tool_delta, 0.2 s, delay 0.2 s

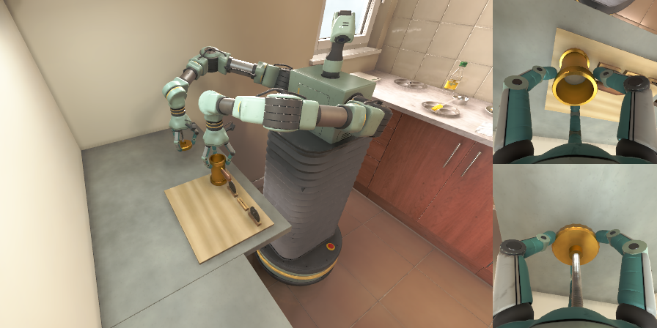R -278 588 902, 1 100 0, -94 1 -34, 68, tips 0 -40 146, 37 22 146, -36 22 146. L -104 556 732, 1 100 -1, 98 -1 -19, 64, tips 0 40 146, 35 -19 146, -35 -20 146. Base. Camera 668, 1 61 79, 100 -2 0

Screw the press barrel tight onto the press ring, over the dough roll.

R500500499500500500485t500532489i456476476m543477477 L498501490501501430516t500508501i507496501m494496501 B500500500
